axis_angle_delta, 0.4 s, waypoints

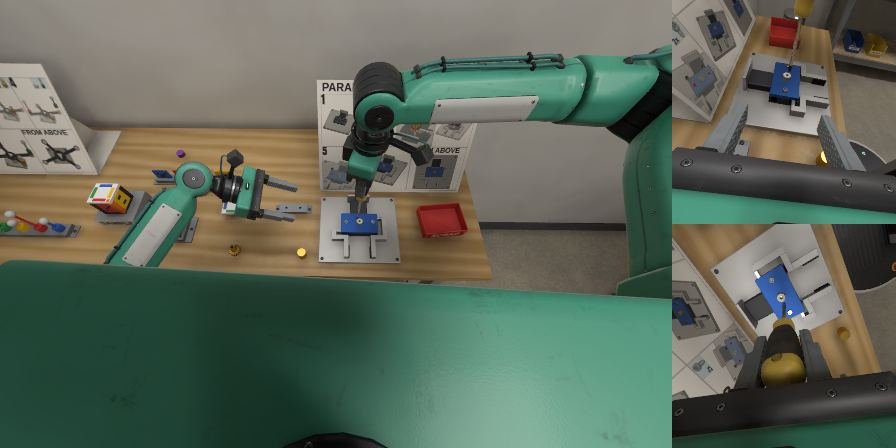R 447 -32 216, -1 1 -100, -96 28 1, 33. L 444 134 133, 6 -90 -43, -100 -6 0, 74. Base. Head 4 63. Camera 118 5 678, 45 3 -89, 6 -100 0

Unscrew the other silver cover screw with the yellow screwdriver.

right position: 0.0 1.4 0.1; rotation: -0.01 0.01 -1.00 49.6; gripper: 0.0
left position: 0.0 0.0 0.0
base: 0.0 0.0 0.0
head: -0.1 -0.1
